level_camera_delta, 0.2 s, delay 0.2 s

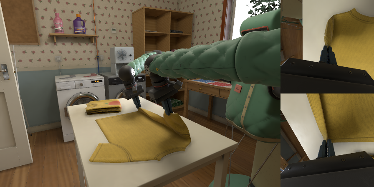R -17 295 900, 29 94 16, -83 33 -44, 4. L 118 240 646, 29 95 15, -83 33 -44, 4. Camera 343, 0 24 97, 100 2 0

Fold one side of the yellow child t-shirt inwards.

R493498498501500496496 L484499493502500497496
